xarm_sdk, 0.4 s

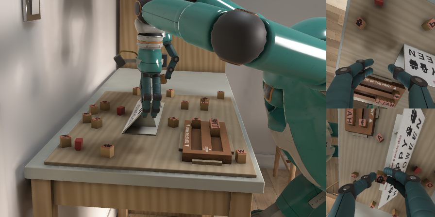R 455 -104 136, -18 2 -98, 98 10 -18, 17, tips 0 -18 146, 12 15 146, -12 18 147. L 507 127 101, 1 0 -100, 15 -99 0, 32, tips 0 25 146, 12 -23 147, -12 -24 147. Base. Camera 559 1097 382, -9 -96 -28, -100 8 3
right.set_servo_cartesian([454.9, -104.4, 135.9, -169.5, -2.1, 95.4])
right.set_gripper_position(115)
right.move_thumb(0.0, -17.6, 145.7)
right.move_index(11.5, 14.8, 146.3)
right.move_middle(-11.5, 18.3, 147.3)
left.set_servo_cartesian([507.2, 127.1, 101.0, 179.9, -0.7, 8.4])
left.set_gripper_position(213)
left.move_thumb(0.0, 25.0, 145.8)
left.move_index(11.5, -23.4, 146.6)
left.move_middle(-11.5, -24.1, 147.2)
base.move(0.0, 0.0, 0.0)

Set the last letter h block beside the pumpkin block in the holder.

right.set_servo_cartesian([410.4, -4.1, 112.0, -165.6, -4.3, 97.1])
right.set_gripper_position(17)
right.move_thumb(0.0, -14.5, 144.8)
right.move_index(11.5, 14.7, 146.3)
right.move_middle(-11.5, 14.1, 146.2)
left.set_servo_cartesian([615.1, 140.4, 80.6, 181.0, -2.3, -26.6])
left.set_gripper_position(215)
left.move_thumb(0.0, 25.5, 145.7)
left.move_index(11.5, -22.9, 146.8)
left.move_middle(-11.5, -23.1, 146.2)
base.move(-0.1, 0.1, 0.0)
